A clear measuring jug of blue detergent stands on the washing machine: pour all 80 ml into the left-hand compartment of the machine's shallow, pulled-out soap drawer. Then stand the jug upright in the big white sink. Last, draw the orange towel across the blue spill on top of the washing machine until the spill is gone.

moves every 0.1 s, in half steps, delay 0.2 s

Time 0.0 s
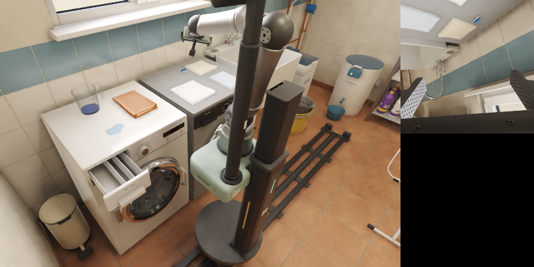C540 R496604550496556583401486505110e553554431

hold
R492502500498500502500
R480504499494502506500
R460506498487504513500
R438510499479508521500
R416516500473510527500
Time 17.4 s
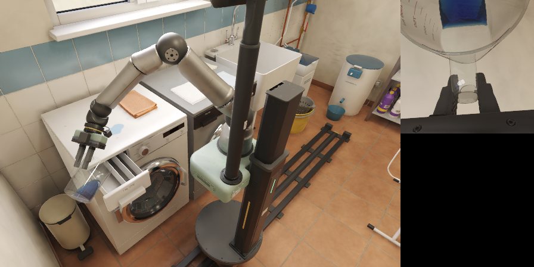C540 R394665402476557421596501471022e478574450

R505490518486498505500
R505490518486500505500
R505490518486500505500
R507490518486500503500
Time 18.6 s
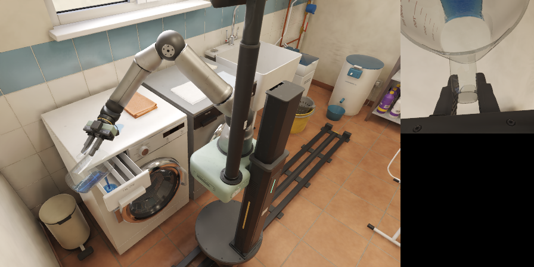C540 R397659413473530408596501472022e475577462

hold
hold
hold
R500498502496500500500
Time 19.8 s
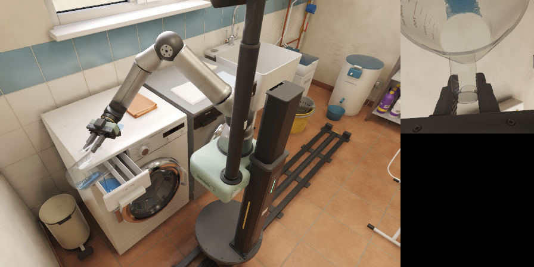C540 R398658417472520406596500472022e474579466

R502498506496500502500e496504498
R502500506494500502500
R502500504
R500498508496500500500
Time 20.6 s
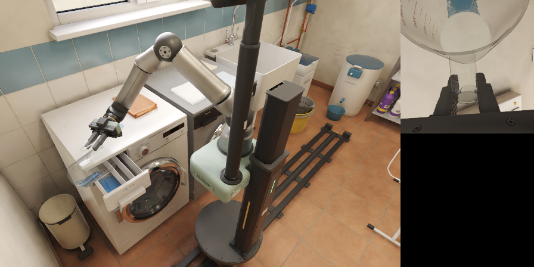C540 R399658420472514405596500472022e473581468

R502498504496500500500
R502498506496500502500
R500500508496500502500
R500500506494500502500
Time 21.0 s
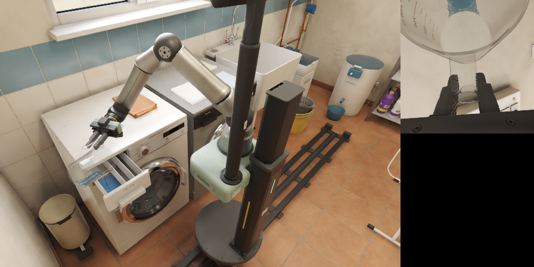C540 R399658421472511405596500472022e472581469

R502500506
R502498506496500500500
R502498506494500500500
R502500506494500502500
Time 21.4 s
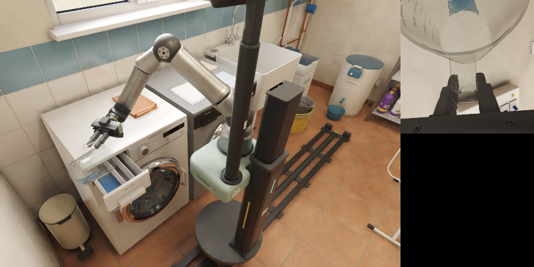C540 R399658422472508404596500472022e471582471

R502500506496500502500
R502498506496500502500
R500498506496500500500
R500500506496500500500
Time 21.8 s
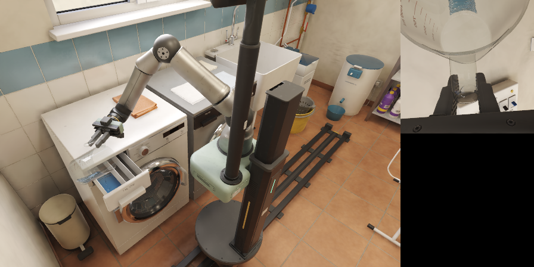C540 R400658423472504404596500472022e471583472

R502500506494500502500
R502500506494500502500
R502498506
R502498506496500500500
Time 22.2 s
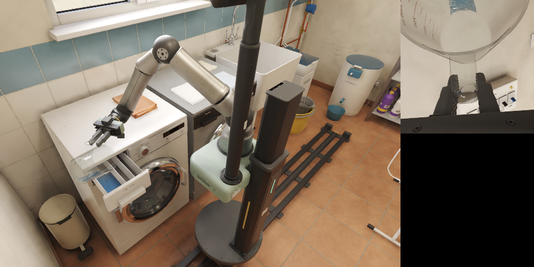C540 R400658425472501404596500472022e470585474

R502500506494500502500
R502500506494500502500
R502498506
R502500506496500500500
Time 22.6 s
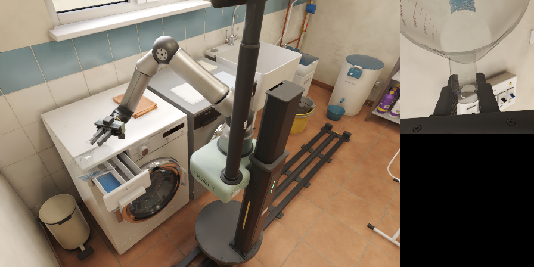C540 R400658426472498404596500472022e469586475

R500500506494500502500
R500500506494500502500
R502500506
R502500506496500500500
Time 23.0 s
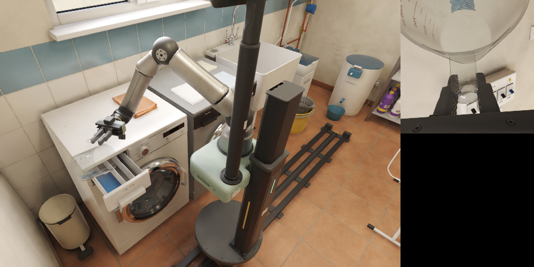C540 R401658427472495404596500472022e469587476

R502500506494500502500
R502500506
R502500506496500500500
R502500506494500500500
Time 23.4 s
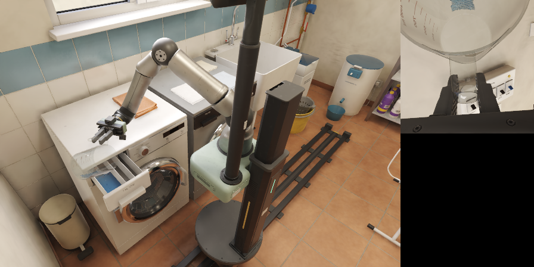C540 R401658429472491404596500472022e468588478

R502500506494500502500
R502500506496500502500
R502500506496500502500
R502500506496500502500
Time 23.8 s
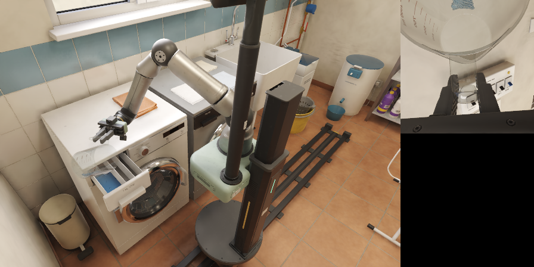C540 R402658430472488405596500472022e468590479

R502500506494500500500
R502500506494500500500
R500502506496500502500
R502500506496500502500
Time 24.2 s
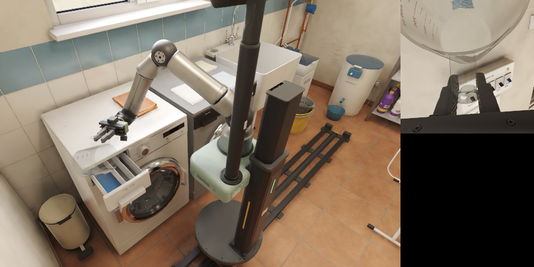C540 R402658431472485405596499472022e467591480

R502500506494500502500
R502500506
R500500506496500500500
R502500506494500500500
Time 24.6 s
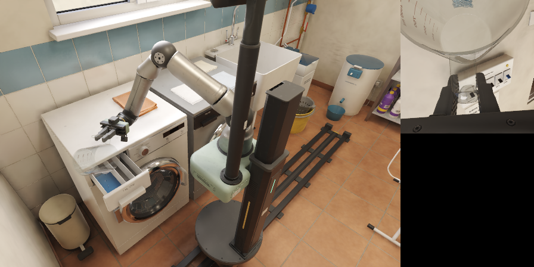C540 R403659433472482406596500471022e466593482

R502502506494500502500
R502502506496500502500
R500500504496500502500
R500500502
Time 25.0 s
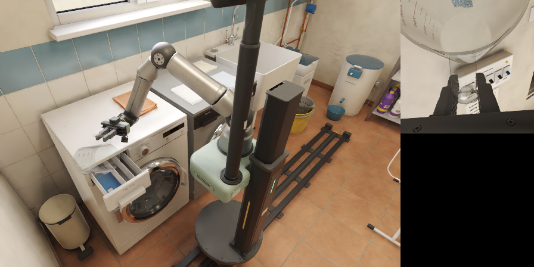C540 R403659434472478406596500472022e466594483

hold
hold
R500498500
R500498498500500498500
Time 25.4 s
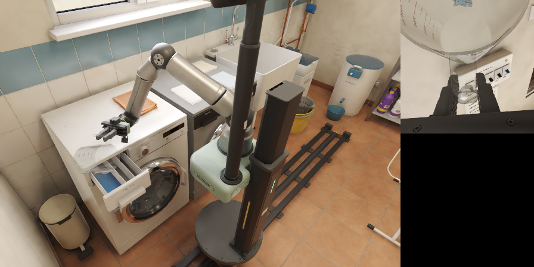C540 R403659435472477407596500471022e465595484

R498496490506500498500
R493494478514500495500
R490494462524500493500e514460457
R488494452530500491500
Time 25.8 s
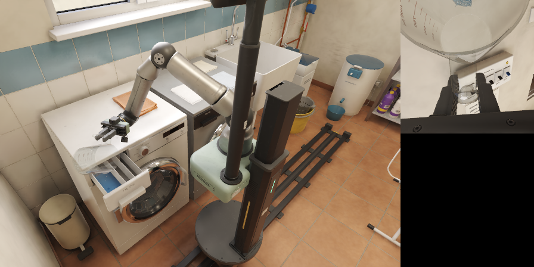C540 R402659432472483406596500472022e467592481

R486494449534500491500
R484498451536500490500
R486502449534500491500
R486506449534500491500
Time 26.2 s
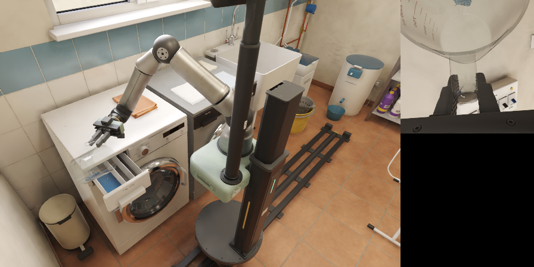C540 R400658423472507404596500472022e470584473

R486510451534500489500
R486514451536500488500
R484518453536500490500
R486518453534500491500
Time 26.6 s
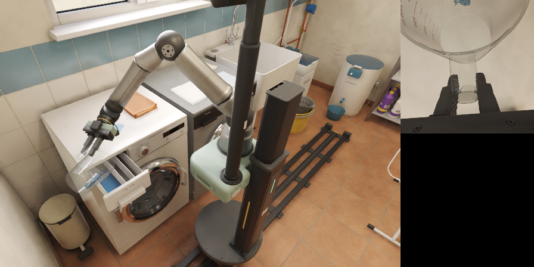C540 R396661410474538411596499472022e476576459

R488518456534500491500
R488512456536500490500
R488502458536500490500
R493492470534500491500
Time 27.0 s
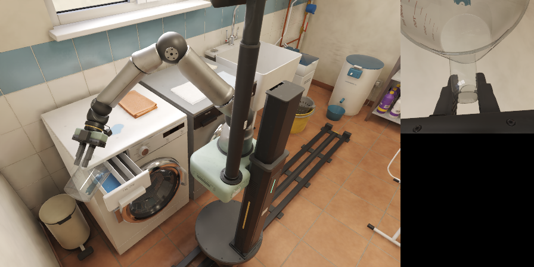C540 R393664400478563425596500472022e478574447

R508486500532500491500
R523482533532500491500
R539480566530500491500e541472484
R548478588530500491500
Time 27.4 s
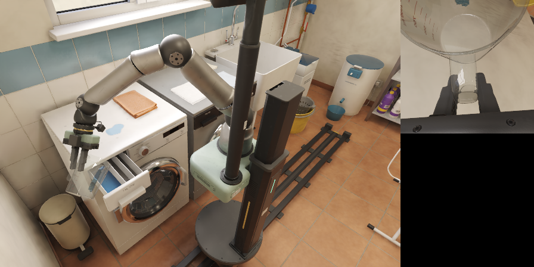C540 R394662398483579441596500472022e481573440

R552478596530500491500
R554478598528500491500
R554480598528500491500
R554484598526500491500
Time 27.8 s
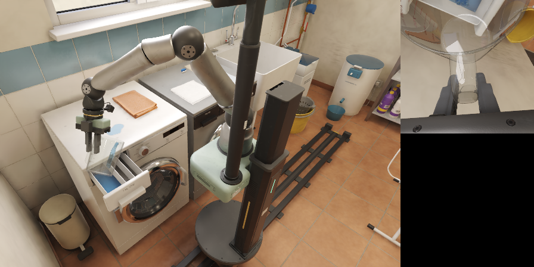C540 R405657420489592463596500471022e494564439

R554488598526498491500
R556490600526498491500
R556494598524500493500
R554496598522500493500
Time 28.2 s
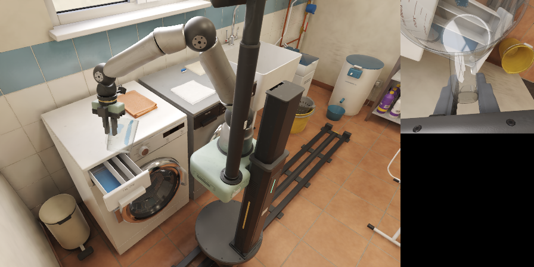C540 R417654442495598483596500472022e502559443

R554498598522500491500
R554500598522500491500
R556500598520498493500
R556500598520498493500
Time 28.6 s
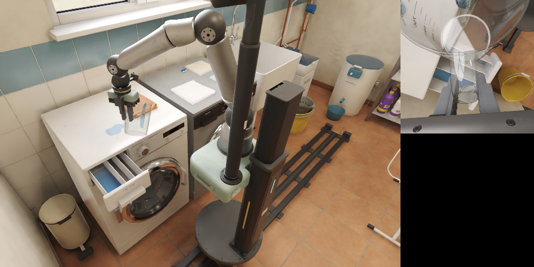C540 R429653463500600499596500471022e509556447

R554500598520500493500e520492509
R552500596520500493500
R554500596518500493500
R554500598516500493500
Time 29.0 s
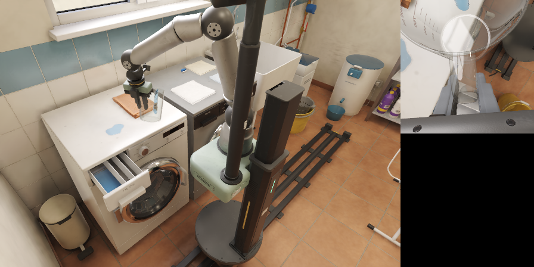C540 R441653485504599514596500472022e514554450

R552500596516500495500
R552500594514500495500
R554500594512500495500
R552500594510500498500
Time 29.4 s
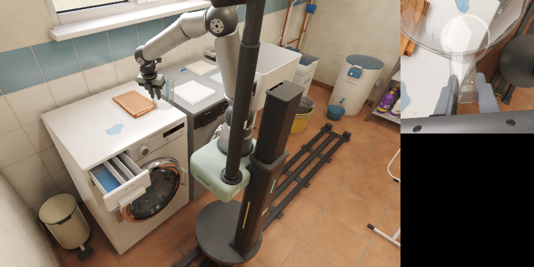C540 R453653507508597525596500472022e518553454

R552500594508500498500
R552502594508500498500
R550502592508500498500
R550500592508502498500
